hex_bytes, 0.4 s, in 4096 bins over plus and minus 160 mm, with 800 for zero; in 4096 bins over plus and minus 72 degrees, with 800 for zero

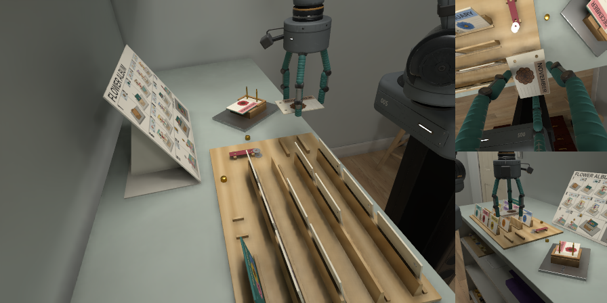R 161 324 651, 0 100 0, -63 0 78, 87. Camera 461, -5 58 82, 100 9 0

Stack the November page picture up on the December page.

7FE8747FF801800724677
